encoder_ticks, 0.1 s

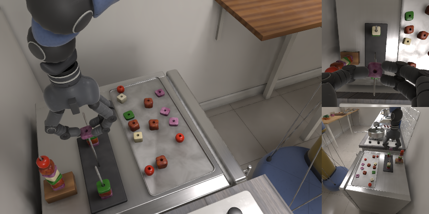R joints 101 2 -126 44 -73 33 -48, 1033 -61 1037, 0 0 -100, -100 -2 0, 23, tips 0 -24 158, 15 21 160, -15 21 161. Torso joints 776. Camera 971 361 1548, -20 -64 -74, -95 31 -1
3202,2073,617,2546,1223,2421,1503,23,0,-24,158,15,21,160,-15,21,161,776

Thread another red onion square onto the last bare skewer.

3192,2077,621,2553,1232,2408,1511,9,0,-21,156,15,19,159,-15,17,159,776
